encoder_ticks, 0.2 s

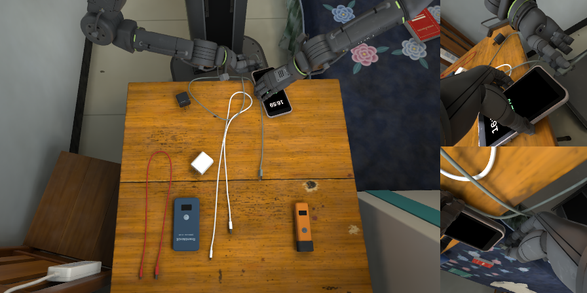R joints -2 35 -58 120 49 -48 148, 218 60 661, 5 100 -6, -18 -5 -98, 1, tips 11 33 105, 20 45 106, 6 48 105, -9 36 47, -18 35 42. L joints 78 45 -124 120 69 -22 -8, 313 71 669, -8 -1 -100, -4 100 0, 73, tips 14 4 105, 17 -81 105, 3 -82 105, -11 -82 102, -23 -74 92. Torso joints 610. Base. Camera 769 -194 1551, -33 8 -94, 23 97 0
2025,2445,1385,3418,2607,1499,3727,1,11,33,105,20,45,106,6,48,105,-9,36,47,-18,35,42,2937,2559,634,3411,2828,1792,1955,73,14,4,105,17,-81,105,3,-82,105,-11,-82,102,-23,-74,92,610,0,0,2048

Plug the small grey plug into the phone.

2026,2445,1385,3416,2610,1499,3726,0,15,53,97,17,34,102,5,41,102,-9,36,47,-18,35,42,2938,2556,633,3410,2832,1789,1954,58,15,-41,101,17,-55,104,4,-68,105,-11,-77,103,-23,-74,92,610,0,0,2048
